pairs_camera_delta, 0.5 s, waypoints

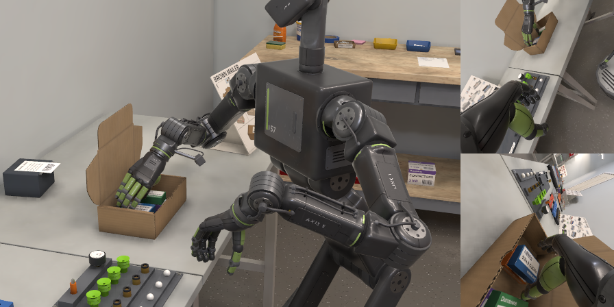R -257 133 1834, -46 80 39, -27 29 -92, 96, tips 15 -10 124, 21 103 125, 4 103 125, -13 104 122, -28 103 103. L -21 228 1413, -16 95 26, 66 30 -69, 52, tips 15 -13 124, 21 -81 125, 4 -80 125, -12 -81 121, -28 -83 109. Base. Camera 1704, 1 -93 -36

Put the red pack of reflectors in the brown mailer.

R: position x=+6 y=-42 z=-11 rotation rx=-2.7 ry=+4.7 rz=-14.5 thumb thumb_x=-1 thumb_y=-1 thumb_z=+0 index index_x=+0 index_y=+0 index_z=+0 middle middle_x=+0 middle_y=+0 middle_z=+0 ring ring_x=+0 ring_y=+0 ring_z=+0 little little_x=+0 little_y=+0 little_z=+0 | L: position x=-1 y=+0 z=+0 rotation rx=+0.0 ry=+0.0 rz=+0.1 grip=+1 thumb thumb_x=+0 thumb_y=+0 thumb_z=+0 index index_x=+0 index_y=+0 index_z=+0 middle middle_x=+0 middle_y=+0 middle_z=+0 ring ring_x=+0 ring_y=+0 ring_z=+0 little little_x=+0 little_y=+1 little_z=+0 | base forward=+0 left=+0 turn_left=+0.0
